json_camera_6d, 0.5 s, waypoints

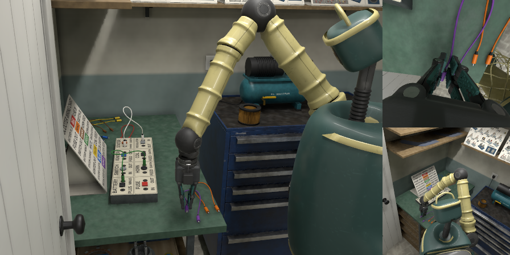R -17 254 1349, -3 92 38, 100 1 8, 11. Base. Camera 813, 4 -92 -38
{"arm": {"position": [-0.017, 0.254, 1.349], "rotation": [-0.068, -0.381, 0.922, 0.997, 0.005, 0.076], "gripper": 0.011}, "base": [0.000, 0.000, 0.000]}

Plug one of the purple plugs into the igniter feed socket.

{"arm": {"position": [-0.017, 0.237, 1.341], "rotation": [-0.069, -0.380, 0.922, 0.997, 0.002, 0.075], "gripper": 0.007}, "base": [0.000, 0.000, 0.000]}
